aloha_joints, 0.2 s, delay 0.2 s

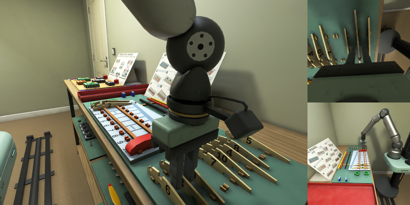R joints 30 27 -5 110 3 43 53, 437 -268 37, 0 0 -100, -100 1 0, 21. Torso joints 489. Camera 265 -420 250, 54 78 -30, 82 -57 1
[0.530, 0.476, -0.080, 1.924, 0.058, 0.744, 0.933, 0.19, 0.489]

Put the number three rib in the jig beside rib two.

[0.530, 0.479, -0.080, 1.926, 0.059, 0.739, 0.932, 0.00, 0.489]
